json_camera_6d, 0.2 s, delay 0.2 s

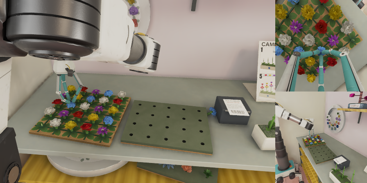R -300 39 966, -1 85 52, -100 2 -6, 9, tips 0 -12 199, 9 4 198, -10 6 199. Base. Camera 604, 1 -86 -52
{"arm": {"position": [-0.300, 0.039, 0.966], "rotation": [0.059, 0.520, -0.852, -0.998, 0.023, -0.056], "gripper": 0.009, "thumb": [0.000, -0.012, 0.199], "index": [0.009, 0.004, 0.198], "middle": [-0.010, 0.006, 0.199]}, "base": [0.000, 0.000, 0.000]}

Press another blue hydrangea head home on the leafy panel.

{"arm": {"position": [-0.300, 0.047, 0.970], "rotation": [0.059, 0.519, -0.853, -0.998, 0.024, -0.055], "gripper": 0.013, "thumb": [0.000, -0.013, 0.199], "index": [0.012, 0.007, 0.200], "middle": [-0.011, 0.007, 0.199]}, "base": [0.000, 0.000, 0.000]}
